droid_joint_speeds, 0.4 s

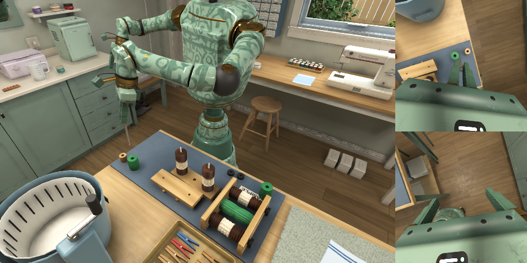R joints 56 65 -49 131 96 -105 -100, 434 -271 220, 43 8 -90, 19 -98 0, 110. L joints 83 34 -71 86 106 -109 -109, 575 189 231, 26 -5 -96, -22 -98 -1, 9. Torso joints 417. Base. Camera 728 828 650, -46 -64 -62, -81 59 0

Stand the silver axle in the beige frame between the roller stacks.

[0.00, 0.00, 0.00, 0.00, 0.00, 0.00, 0.00, 0.00, 0.08, 0.66, 0.06, 0.57, 0.35, -0.16, 0.15, 1.00, 0.000, 0.000, 0.000, 0.000]
